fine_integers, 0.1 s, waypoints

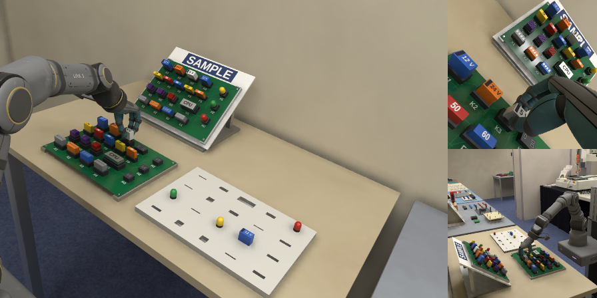R 584 208 38, 3 -2 -100, 100 1 3, 10, tips 13 28 104, 20 50 105, 6 50 106. Base. Camera -52 -471 581, 74 43 -52, 57 -81 14
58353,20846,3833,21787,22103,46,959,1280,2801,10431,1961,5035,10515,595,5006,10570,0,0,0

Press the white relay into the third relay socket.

58353,20880,2709,21847,22107,18,0,1484,4691,9687,1809,4072,10162,447,3944,10057,7,4,1
